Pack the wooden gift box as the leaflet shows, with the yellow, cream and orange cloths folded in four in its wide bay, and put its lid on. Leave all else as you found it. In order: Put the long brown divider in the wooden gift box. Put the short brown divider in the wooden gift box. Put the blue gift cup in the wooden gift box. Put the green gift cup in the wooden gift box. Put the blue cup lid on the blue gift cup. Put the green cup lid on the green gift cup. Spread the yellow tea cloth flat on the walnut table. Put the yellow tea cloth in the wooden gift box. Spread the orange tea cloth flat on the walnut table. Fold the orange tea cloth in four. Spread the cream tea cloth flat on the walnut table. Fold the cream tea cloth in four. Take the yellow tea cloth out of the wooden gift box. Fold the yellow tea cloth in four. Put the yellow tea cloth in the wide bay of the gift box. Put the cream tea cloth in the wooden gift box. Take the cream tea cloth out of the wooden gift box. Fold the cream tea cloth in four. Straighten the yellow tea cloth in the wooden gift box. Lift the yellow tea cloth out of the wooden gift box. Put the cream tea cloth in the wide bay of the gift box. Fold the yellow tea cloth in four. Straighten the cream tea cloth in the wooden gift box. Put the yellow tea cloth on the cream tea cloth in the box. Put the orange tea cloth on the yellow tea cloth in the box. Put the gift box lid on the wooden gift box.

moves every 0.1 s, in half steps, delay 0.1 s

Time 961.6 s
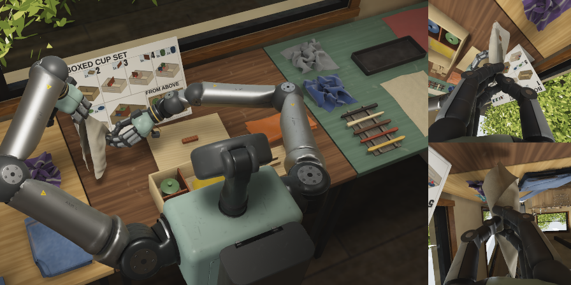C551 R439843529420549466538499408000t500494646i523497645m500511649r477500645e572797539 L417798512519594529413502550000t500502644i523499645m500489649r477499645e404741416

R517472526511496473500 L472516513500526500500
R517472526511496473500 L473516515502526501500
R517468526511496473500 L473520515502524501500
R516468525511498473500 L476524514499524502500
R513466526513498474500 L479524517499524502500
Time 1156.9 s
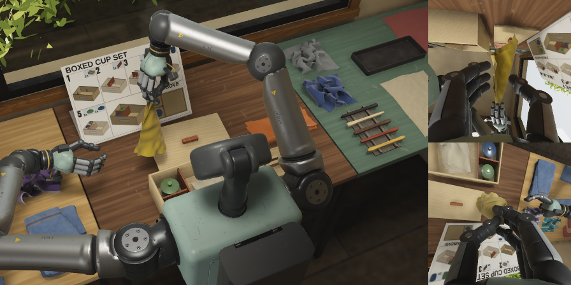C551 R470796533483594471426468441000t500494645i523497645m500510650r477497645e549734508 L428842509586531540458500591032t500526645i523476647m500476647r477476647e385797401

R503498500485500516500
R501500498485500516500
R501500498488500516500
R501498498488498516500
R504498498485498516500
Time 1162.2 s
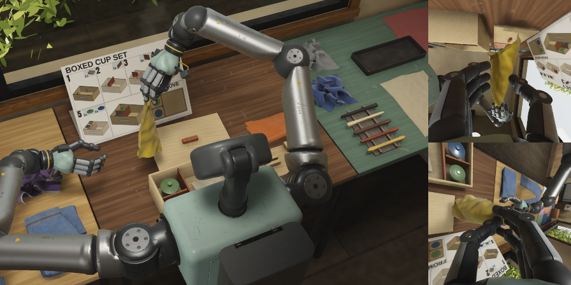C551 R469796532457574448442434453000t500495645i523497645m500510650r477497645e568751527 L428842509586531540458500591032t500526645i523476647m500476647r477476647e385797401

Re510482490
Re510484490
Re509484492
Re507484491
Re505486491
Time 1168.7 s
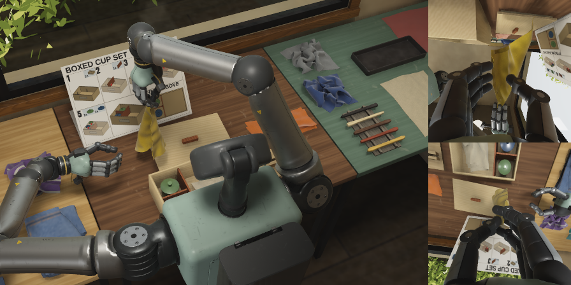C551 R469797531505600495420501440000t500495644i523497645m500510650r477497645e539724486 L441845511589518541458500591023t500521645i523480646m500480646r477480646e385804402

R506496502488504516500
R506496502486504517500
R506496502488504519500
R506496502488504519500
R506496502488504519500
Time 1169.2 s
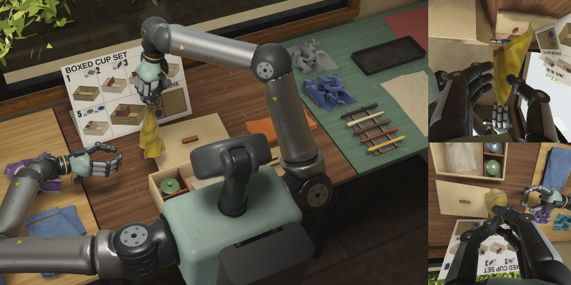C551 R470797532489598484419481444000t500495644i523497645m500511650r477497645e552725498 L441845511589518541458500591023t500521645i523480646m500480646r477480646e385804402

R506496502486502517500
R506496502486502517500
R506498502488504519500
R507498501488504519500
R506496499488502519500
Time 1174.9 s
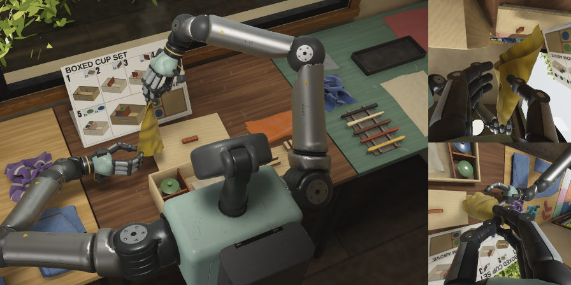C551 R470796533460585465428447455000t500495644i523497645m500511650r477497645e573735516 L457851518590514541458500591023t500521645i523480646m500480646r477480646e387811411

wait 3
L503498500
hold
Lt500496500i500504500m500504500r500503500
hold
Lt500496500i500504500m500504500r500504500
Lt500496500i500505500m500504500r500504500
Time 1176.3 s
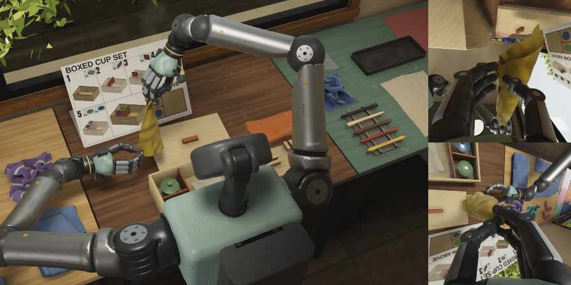C551 R470796533460585465428447455000t500495644i523497645m500511650r477497645e573735516 L457851518590514541458500591006t500513645i523490647m500489646r477488646e387811411

Lt500496500i500505500m500504500r500504500
Lt500496500i500505500m500504500
Lt500496500m500504500r500504500
Lt500496500i500504500m500505500r500504500
Lt500495500i500505500m500505500r500504500
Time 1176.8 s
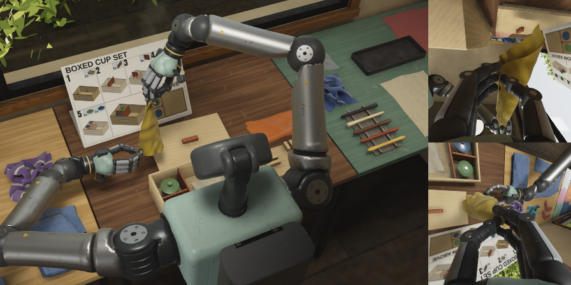C551 R470796533460585465428447455000t500495644i523497645m500511650r477497645e573735516 L457851518590514541458500591000t500509645i523496647m500492647r477493646e387811411

Lt500495500m500506500r500504501
Lt500494499m500507499r500504500
Lt500498499m500504498r500505500
Lt500494497i500502499m500506497r500501499
Lt500491496i500503499m500508497r500502499
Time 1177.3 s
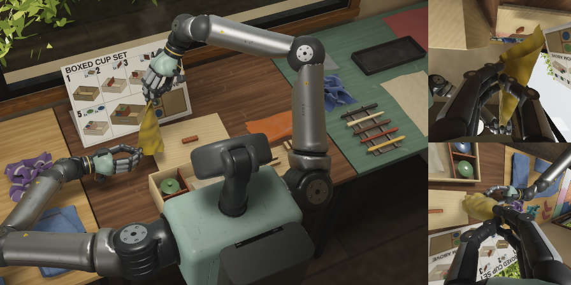C551 R470796533460585465428447455000t500495644i523497645m500511650r477497645e573735516 L457851518590514541458500591000t500508646i523500647m500492649r477498647e387811411

Lt500489495i500504498m500510496r500502498
hold
hold
Lr500501500
hold
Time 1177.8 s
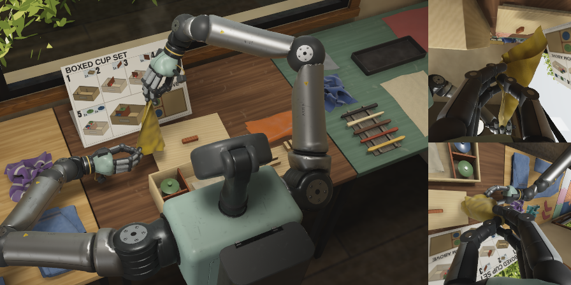C551 R470796533460585465428447455000t500495644i523497645m500511650r477497645e573735516 L457851518590514541458500591000t500506645i523503645m500492649r477500645e387811411

hold
hold
hold
hold
hold
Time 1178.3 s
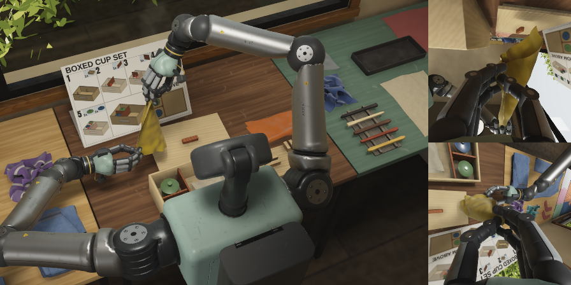C551 R470796533460585465428447455000t500495644i523497645m500511650r477497645e573735516 L457851518590514541458500591000t500506645i523504645m500492649r477500645e387811411

hold
hold
hold
hold
hold
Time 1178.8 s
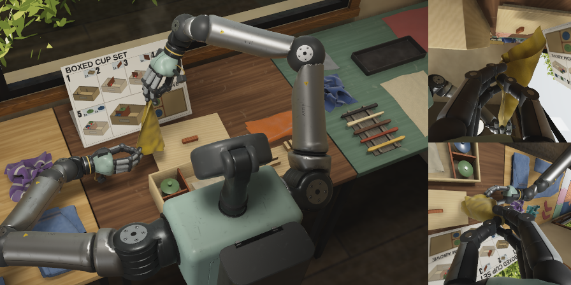C551 R470796533460585465428447455000t500495644i523497645m500511650r477497645e573735516 L457851518590514541458500591000t500506645i523504645m500492649r477500645e387811411

hold
hold
hold
hold
hold
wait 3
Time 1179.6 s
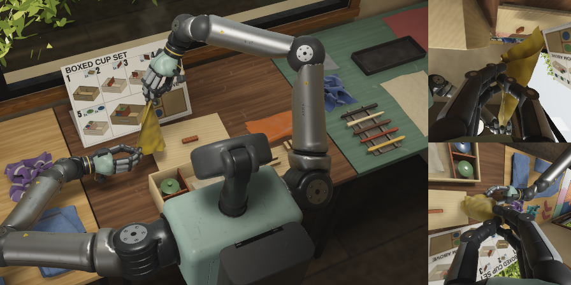C551 R470796533460585465428447455000t500495644i523497645m500511650r477497645e573735516 L457851518590514541458500591000t500506645i523504645m500492649r477500645e387811411

hold
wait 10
R504500498 L498492496499500502500
R502500497 L494488495496500505500
R501502498 L488484493497500508500
R501502498502500501500 L482480491495500509500
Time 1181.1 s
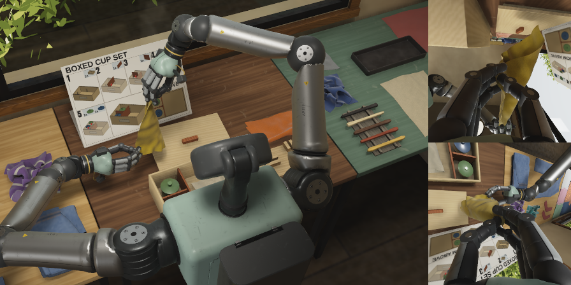C551 R470796532460585465428447455000t500495644i523497645m500511650r477497645e573735516 L456849517590517541458501591000t500506645i523504645m500492649r477500645e386808409

R501504498 L473472489493500512500
R501504496503500502500 L471468488493500515500
R501504496 L471468488493500515500
R501504498 L471466488493500515500
R501506498502500501500 L471466488492500517500e497464495
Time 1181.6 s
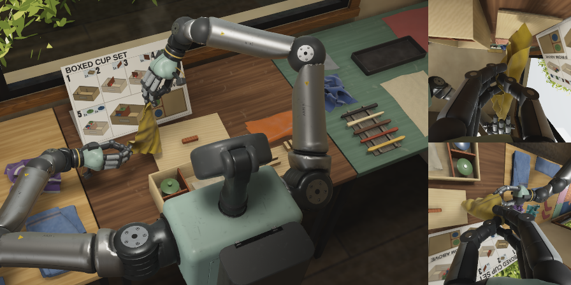C551 R470798532459585467428447454000t500495644i523497645m500511650r477497645e574736517 L448842514587530540458501591000t500506645i523504645m500492649r477500645e385800405

R503506500503500502500 L470466489491500518500e496462499
R506506499 L472464491491502518500e498466506
R506508499502502501500 L473464492491502518500e500468510
R506510499502502501500 L477462494491500518500
R507510501502500501500 L478462493490500520500
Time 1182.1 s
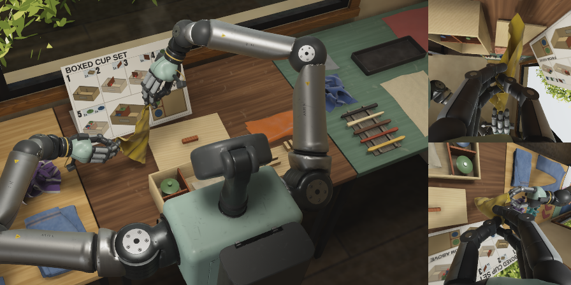C551 R470800532457585469429447454000t500495644i523497645m500511650r477497645e575737518 L439834511580547537458501591000t500506645i523504645m500492649r477500645e385791404

R509510502 L475462493490500523500
R509510502503500502500 L477464494491502521500
R507510501 L479466494491502518500
R506508499 L484470495492500517500
R506506499 L485476496493500512500
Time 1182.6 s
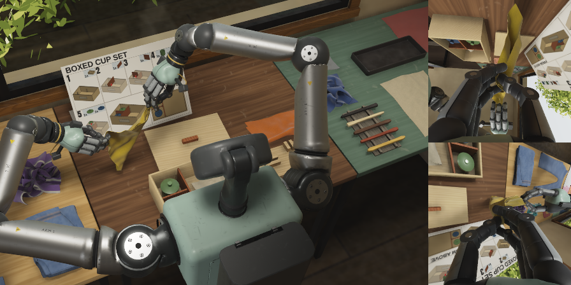C551 R471804533457585470429447453000t500495644i523497645m500511650r477497645e577738519 L432825510570564532458501591000t500506645i523504645m500492649r477500645e386782408

R506504499502500501500 L488480496494500511500
R506502499 L492484497495500509500
R506500499 L497488498498500506500
L500492500499500504500
hold
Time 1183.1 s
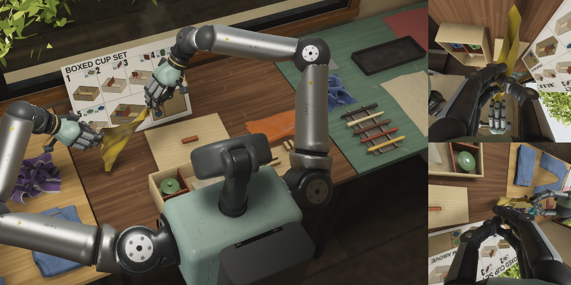C551 R471805533456585470430447453000t500495644i523497645m500511650r477497645e578738519 L428821509565570529457501590000t500506645i523504645m500492649r477500645e387778411

hold
hold
hold
hold
hold
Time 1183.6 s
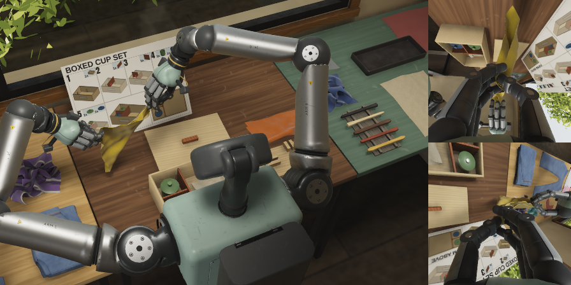C551 R471805533456585470430447453000t500495644i523497645m500511650r477497645e578738519 L428821509564571529457501590000t500505645i523504645m500492649r477498645e387777411

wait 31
Lr500498500
hold
hold
Lr500498500
Lr500498500
Lr500498500
Lr500498500
Lr500498500
Lr500498500
Lr500498500
Lr500498500
Lr500498500
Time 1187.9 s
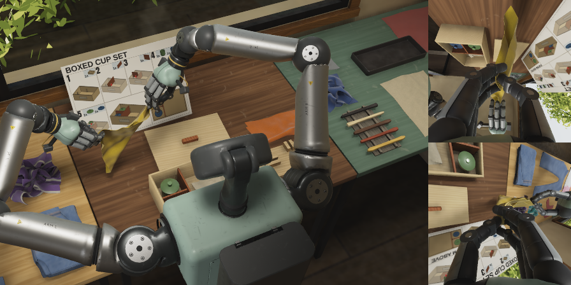C551 R471805533456585470430447453000t500495644i523497645m500511650r477497645e578738519 L428821509564571529457501590000t500505645i523504645m500492649r477494645e387777411

Lr500498500
Lr500498500
Lr500498500
Lr500498500
Lr500498500
Lr500498500
Lr500498500
Lr500498500
Lr500498500
Lr500498500
Lr500497500
hold
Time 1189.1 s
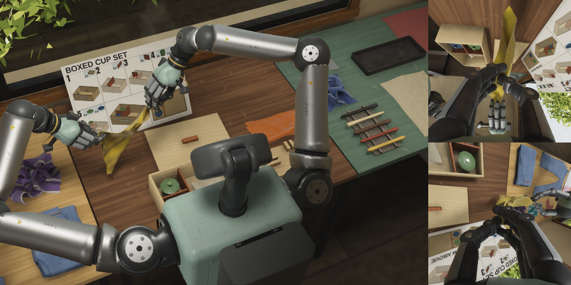C551 R471805533456585470430447453000t500495644i523497645m500511650r477497645e578738519 L428821509564571529457501590000t500505645i523504645m500492649r477488645e387777411

Lr500497500
Lr500497500
Lr500496500
Lr500496501
Lr500496501
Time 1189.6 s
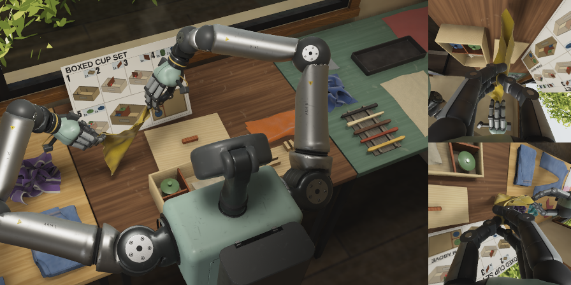C551 R471805533456585470430447453000t500495644i523497645m500511650r477497645e578738519 L428821509564571529457501590000t500505645i523504645m500492649r477483645e387777411

Lr500496501
hold
Lr500497500
Lr500497500
Lr500497500
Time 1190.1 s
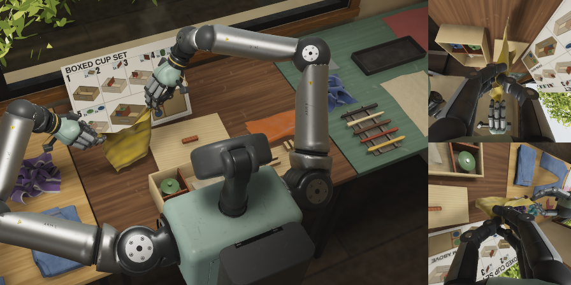C551 R471805533456585470430447453000t500495644i523497645m500511650r477497645e578738519 L428821509564571529457501590000t500505645i523504645m500492649r477478646e387777411

Lr500496500
hold
Lr500496500
Lr500496500
Lr500496500
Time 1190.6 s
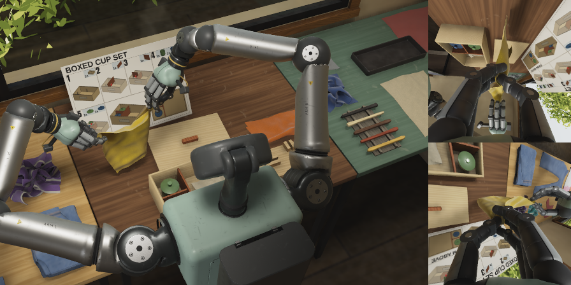C551 R471805533456585470430447453000t500495644i523497645m500511650r477497645e578738519 L428821509564571529457501590000t500505645i523504645m500492649r477474646e387777411

Lr500496500
Lr500496500
hold
hold
hold
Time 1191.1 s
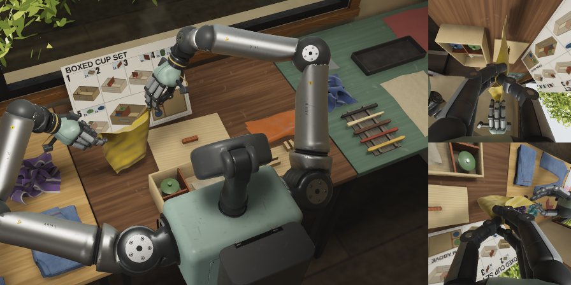C551 R471805533456585470430447453000t500495644i523497645m500511650r477497645e578738519 L428821509564571529457501590000t500505645i523504645m500492649r477468647e387777411

Lr500499500
hold
hold
hold
hold
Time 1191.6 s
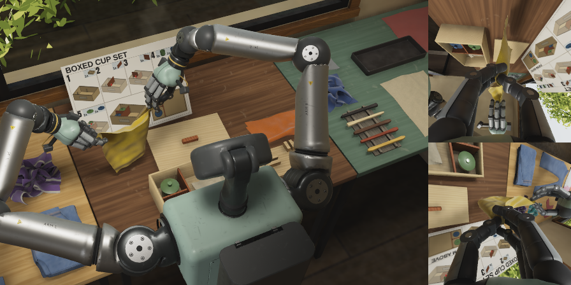C551 R471805533456585470430447453000t500495644i523497645m500511650r477497645e578738519 L428821509564571529457501590000t500505645i523504645m500492649r477468646e387777411

hold
hold
hold
hold
hold
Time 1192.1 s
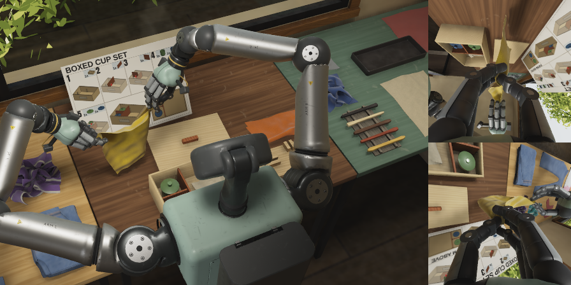C551 R471805533456585470430447453000t500495644i523497645m500511650r477497645e578738519 L428821509564571529457501590000t500505645i523504645m500492649r477467646e387777411

hold
hold
hold
hold
hold
hold
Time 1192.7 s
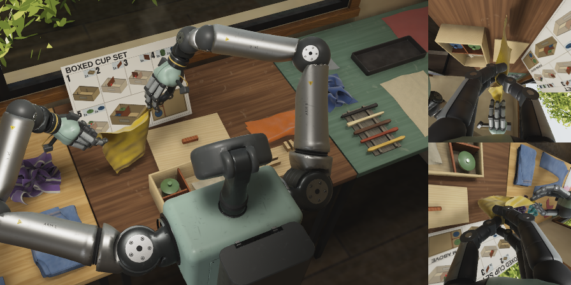C551 R471805533456585470430447453000t500495644i523497645m500511650r477497645e578738519 L428821509564571529457501590000t500505645i523504645m500492649r477467646e387777411

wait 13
Lr500501500
Lr500502501
Lr500504500
Lr500504500
Lr500505499
Lr500504499
Lr500504499
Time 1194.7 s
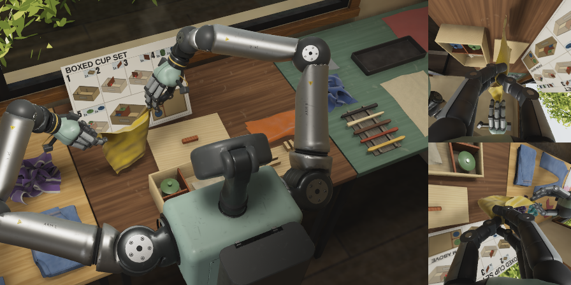C551 R471805533456585470430447453000t500495644i523497645m500511650r477497645e578738519 L428821509564571529457501590000t500505645i523504645m500492649r477472646e387777411

Lr500504500
hold
Lr500503500
Lr500503500
Lr500504500
